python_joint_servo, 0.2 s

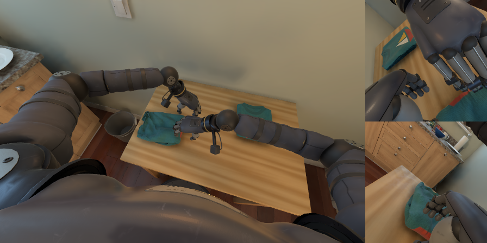R joints 54 32 -87 114 64 -40 -12, 353 58 868, 0 18 -98, 1 98 18, 52, tips 15 13 125, 21 80 125, 4 80 126, -12 80 122, -28 82 109. L joints 66 37 -86 97 86 -57 -37, 472 73 864, 1 13 -99, 2 99 13, 52, tips 15 -13 124, 21 -80 125, 4 -80 125, -13 -81 121, -28 -83 109. Torso joints 737. Camera 115 14 1431, 48 11 -87, 22 -98 0
right.servo_j([0.934, 0.560, -1.514, 1.984, 1.117, -0.705, -0.207])
right.gripper.move(0.052)
right.move_thumb(0.015, 0.013, 0.125)
right.move_index(0.021, 0.080, 0.125)
right.move_middle(0.004, 0.080, 0.126)
right.move_ring(-0.012, 0.080, 0.122)
right.move_little(-0.028, 0.082, 0.109)
left.servo_j([1.144, 0.647, -1.505, 1.688, 1.505, -0.989, -0.641])
left.gripper.move(0.052)
left.move_thumb(0.015, -0.013, 0.124)
left.move_index(0.021, -0.080, 0.125)
left.move_middle(0.004, -0.080, 0.125)
left.move_ring(-0.013, -0.081, 0.121)
left.move_little(-0.028, -0.083, 0.109)
torso.move(0.737)

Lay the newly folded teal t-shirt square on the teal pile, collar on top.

right.servo_j([0.934, 0.503, -1.526, 1.935, 1.100, -0.728, -0.196])
right.move_index(0.021, 0.081, 0.125)
right.move_middle(0.004, 0.081, 0.126)
right.move_ring(-0.012, 0.081, 0.122)
right.move_little(-0.028, 0.083, 0.109)
left.servo_j([1.114, 0.668, -1.498, 1.674, 1.520, -0.963, -0.684])
left.move_index(0.021, -0.081, 0.125)
left.move_ring(-0.012, -0.081, 0.121)
left.move_little(-0.028, -0.082, 0.109)
